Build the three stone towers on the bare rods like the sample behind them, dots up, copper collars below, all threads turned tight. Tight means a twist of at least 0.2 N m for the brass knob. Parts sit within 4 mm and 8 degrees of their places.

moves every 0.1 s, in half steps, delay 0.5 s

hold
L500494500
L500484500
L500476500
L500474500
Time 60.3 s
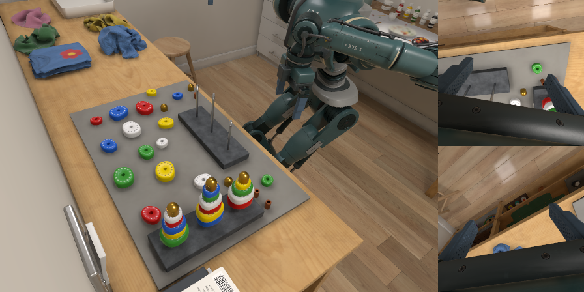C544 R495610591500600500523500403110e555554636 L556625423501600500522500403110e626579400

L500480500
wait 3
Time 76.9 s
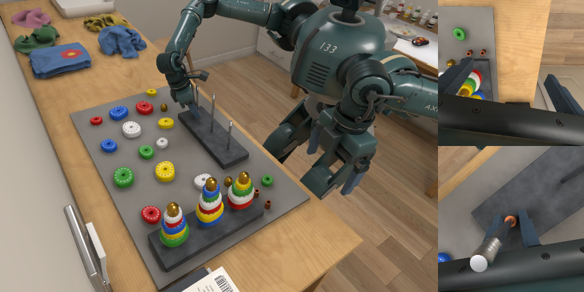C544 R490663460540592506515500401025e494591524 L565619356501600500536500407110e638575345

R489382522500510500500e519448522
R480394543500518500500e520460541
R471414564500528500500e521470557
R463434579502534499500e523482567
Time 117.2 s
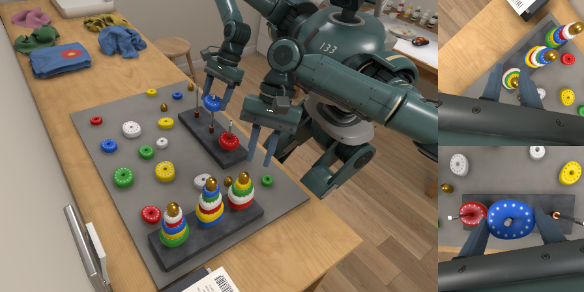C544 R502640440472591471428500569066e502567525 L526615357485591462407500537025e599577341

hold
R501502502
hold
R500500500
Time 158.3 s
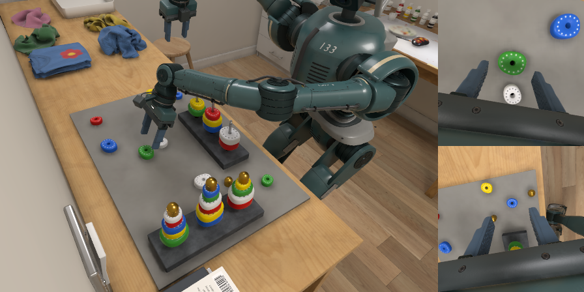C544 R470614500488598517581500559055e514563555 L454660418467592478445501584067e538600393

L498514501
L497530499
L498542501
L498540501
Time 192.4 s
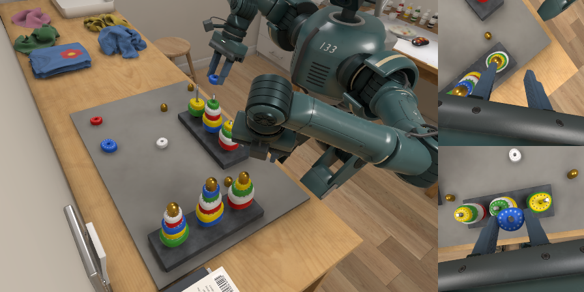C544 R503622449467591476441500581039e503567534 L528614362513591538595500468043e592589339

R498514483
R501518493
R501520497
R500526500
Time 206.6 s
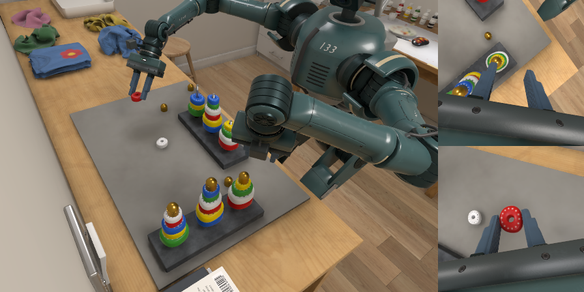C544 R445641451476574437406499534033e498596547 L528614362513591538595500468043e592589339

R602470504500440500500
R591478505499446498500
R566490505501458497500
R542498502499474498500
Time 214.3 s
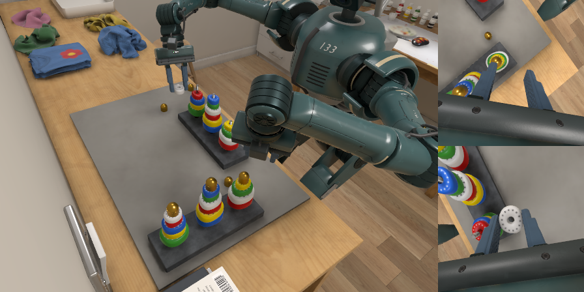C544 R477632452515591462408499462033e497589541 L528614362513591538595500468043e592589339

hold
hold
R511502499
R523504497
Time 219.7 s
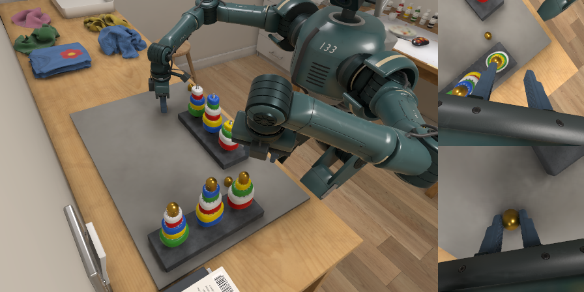C544 R459671476500600500514500401026e496604540 L528614362513591538595500468043e592589339

R544408458500458500500e499456485
R551414452500452500500e497456474
R556420447500448500500e497458465
R558424444502448499500
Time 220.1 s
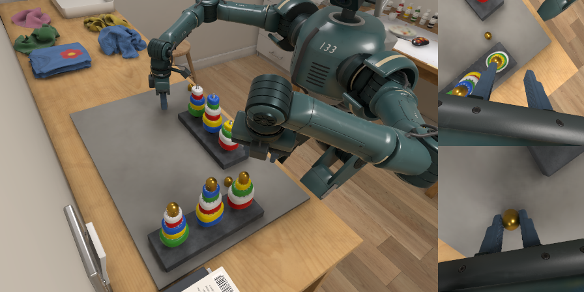C544 R460666475500600500517500401025e496602540 L528614362513591538595500468043e592589339

R562428442500448500500
R565434440499448498500
R568438436499450498500
R571442433500452500500
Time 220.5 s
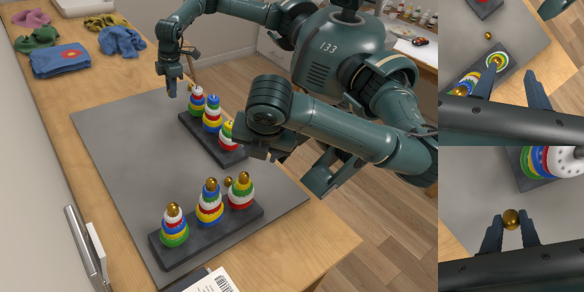C544 R469647466499600500548500412025e496593537 L528614362513591538595500468043e592589339

R571454434500458500500
R565468440500468500500
R550482453499480498500
R533494469499492498500
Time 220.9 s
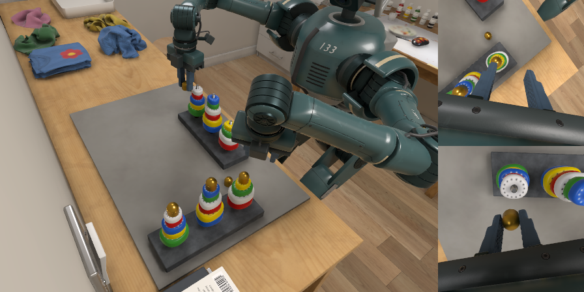C544 R483631453500600500578500437025e495586528 L528614362513591538595500468043e592589339

R515500485
R504500495
hold
hold
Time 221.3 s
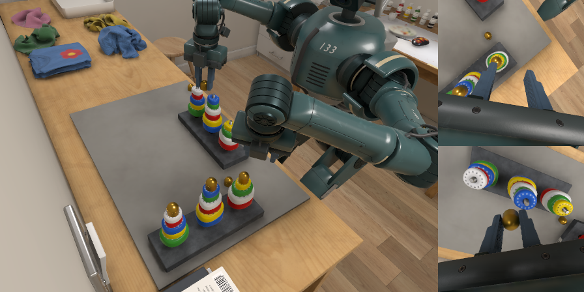C544 R497623440499600500592501461025e496581515 L528614362513591538595500468043e592589339

R502502504
R506504508
R511506512
R513508516
R509510513e499498514
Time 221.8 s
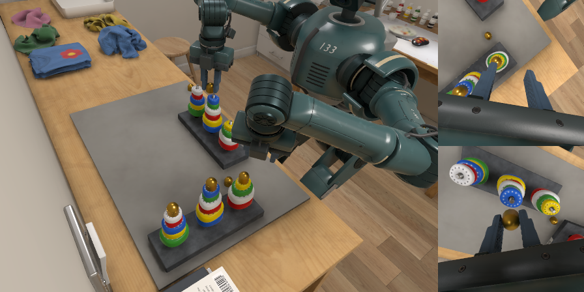C544 R500622437500600500593500463025e497580511 L528614362513591538595500468043e592589339

R506514508
R504518503
R500520500
R500516500
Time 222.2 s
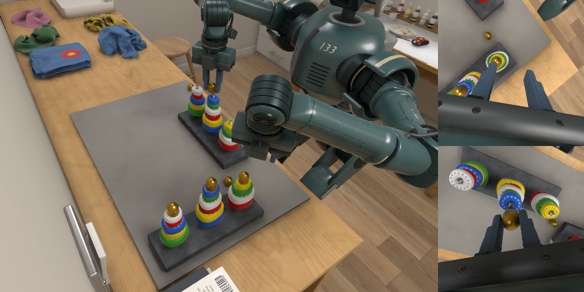C544 R502624439500600500593500463025e496581512 L528614362513591538595500468043e592589339

R500512500
R500506500
hold
hold
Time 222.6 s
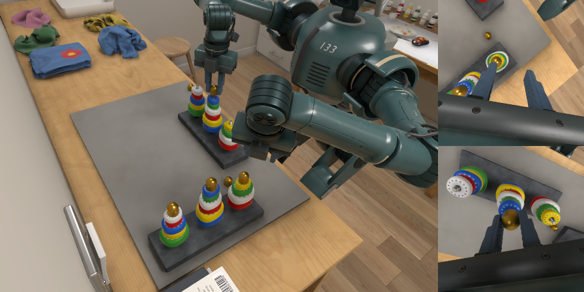C544 R503627440500600500593500463025e496581514 L528614362513591538595500468043e592589339

R500502500500528500500
R500502500500558500500
R500504500500586500500
R502504499500606500500e505482502
R502504499500616500500
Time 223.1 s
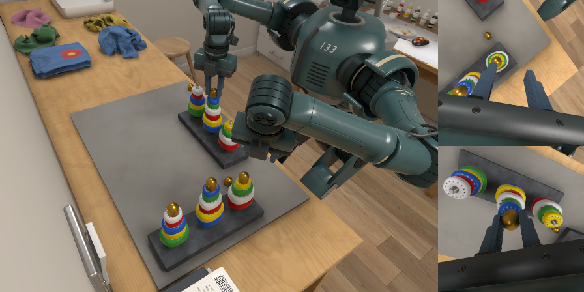C544 R503629440500600500593500463025e496583514 L528614362513591538595500468043e592589339

R502504499500614500500
R502506499500614500500e507478501
R501506497502616499500
R501506497502616499500
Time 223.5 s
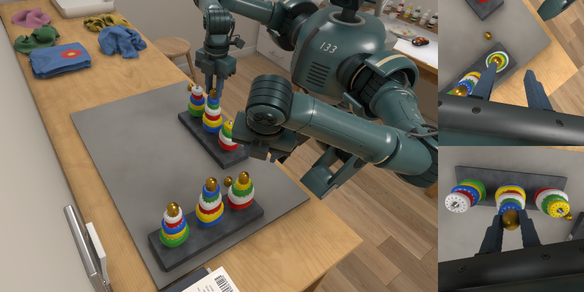C544 R503629440500600500573500431025e496581514 L528614362513591538595500468043e592589339

R501506497500618500500
R499506498500616500500e511476499
R499506498500616500500
R499506498500616500500
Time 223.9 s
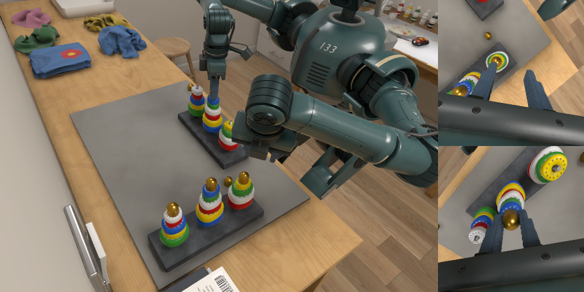C544 R503629440499600500497500400025e497577515 L528614362513591538595500468043e592589339

R499506498500616500500e512474496
R498506496500616500500
R497506499500616500500
R497506499500618500500
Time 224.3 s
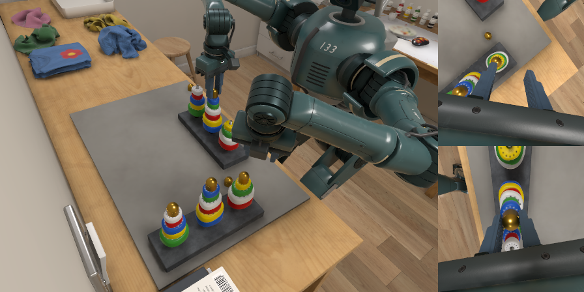C544 R503629440500600500423500437025e499572515 L528614362513591538595500468043e592589339

R497506499502616499500e519470492
R497506499502616499500
R497506499501616502500
R496506500501616502500
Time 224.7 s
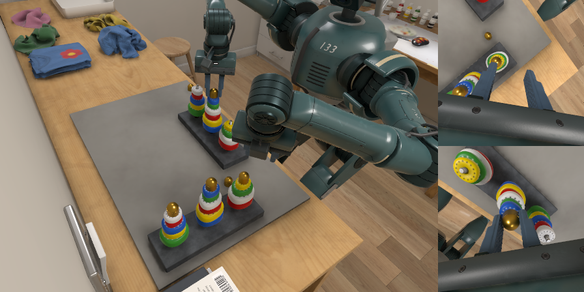C544 R503629440500600500401500516025e502567514 L528614362513591538595500468043e592589339

R496506502502616499500
R496506502503616501500e528466485
R496506502503616501500
R496506502503618501500
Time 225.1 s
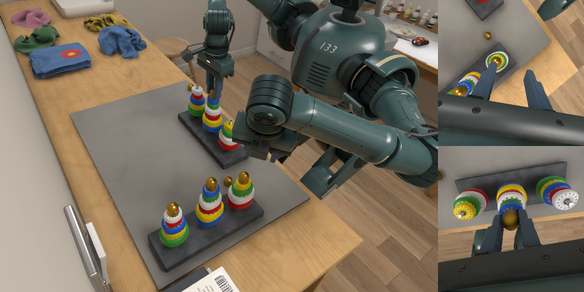C544 R503629440500600500448500585025e505561513 L528614362513591538595500468043e592589339

R497506504503614501500
R497506504503598501500
R497506504503572501510
R497506504503516501500
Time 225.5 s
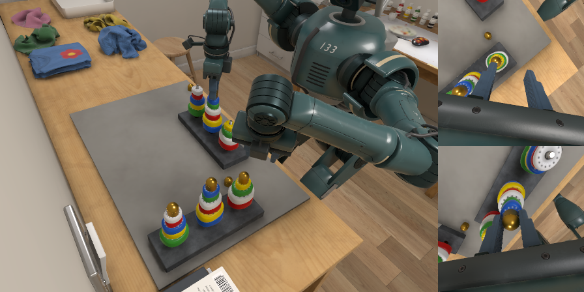C544 R503629440500600499529500596025e510554512 L528614362513591538595500468043e592589339

R498506501502460499500
R499498498500418500500
R499492498500396500500
R500494500500388500500e475524513
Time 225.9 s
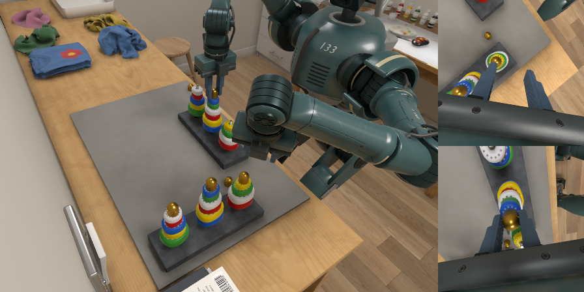C544 R503629440500600499589500545025e516548509 L528614362513591538595500468043e592589339

R500498500499388498500
R502500499499388498500
R500500500498386501500
R500500500498386501500
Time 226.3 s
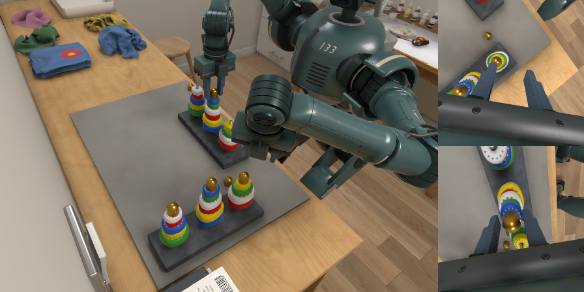C544 R503630440500600500579500561035e514550509 L528614362513591538595500468043e592589339

R502500499500388500500
R499500498500388500500e484526504
R500500500500388500500
R500500500500386500500
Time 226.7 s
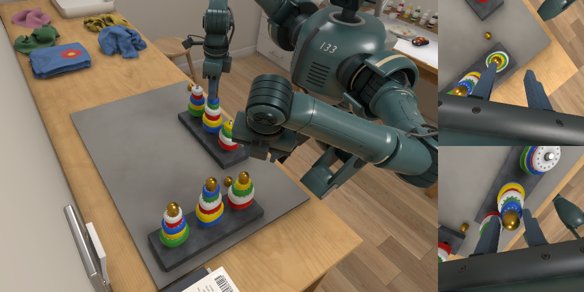C544 R503629440500600500508500600035e509556512 L528614362513591538595500468043e592589339

R500500500500386500500
R500500500499386498500e488524502
R502500499499388498500
R500500500500386500500
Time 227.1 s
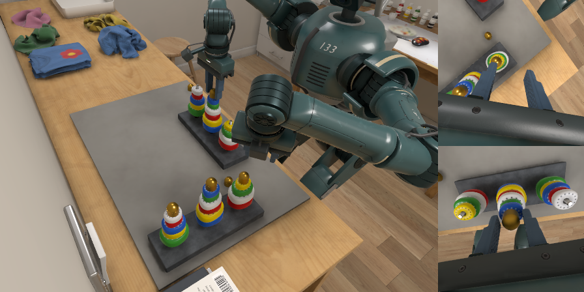C544 R503629440500600500431500573035e504563514 L528614362513591538595500468043e592589339

R500502500500388500500
R500502500500386500500
R500500500500386500500e493518499
R500500500500388500500
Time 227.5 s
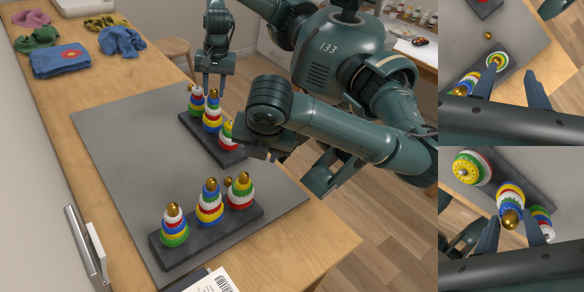C544 R503629440500600500400500498035e501568515 L528614362513591538595500468043e592589339

R500500500499388498500
R500500500499386498500
R500500500498388501500e495516498
R500500500498386501500
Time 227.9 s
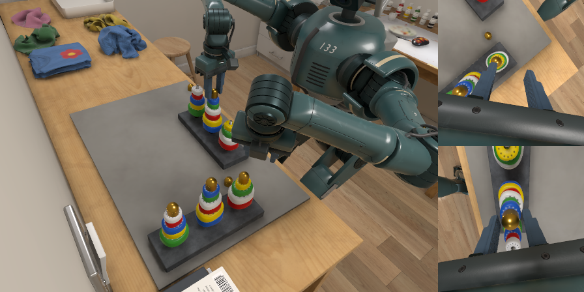C544 R503629440500600500435500424035e498574515 L528614362513591538595500468043e592589339

R500500500500386500500
R499500498500388500500
R502500499500390500500e497512495
R500500500500406500500
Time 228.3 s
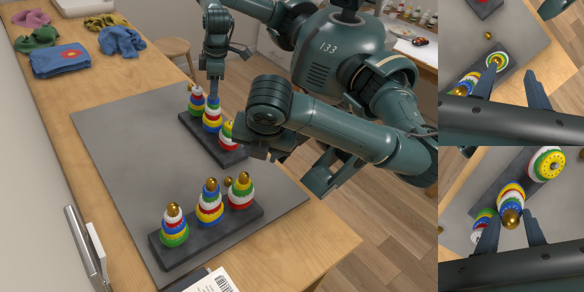C544 R503629440500600500513500401035e497579515 L528614362513591538595500468043e592589339

R500500500500426500500
R500500500500458500500
hold
hold
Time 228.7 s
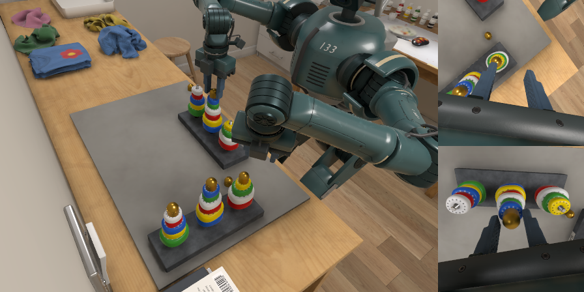C544 R503629440500600500582500443035e496583514 L528614362513591538595500468043e592589339

hold
R500502500500528500465
R500502500500558500500
R500500500500586500500e504484503
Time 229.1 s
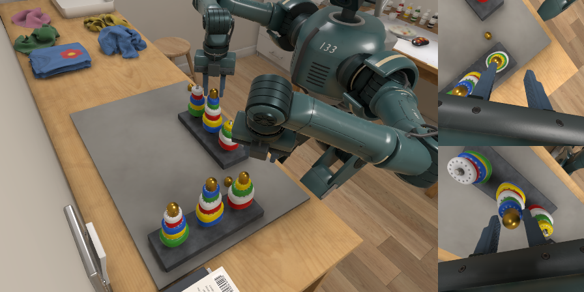C544 R503629440500600500600500494035e495585514 L528614362513591538595500468043e592589339

R500500500500604500500
R500500500500612500500
R500500500500614500500
R500500500500614500500e507476501
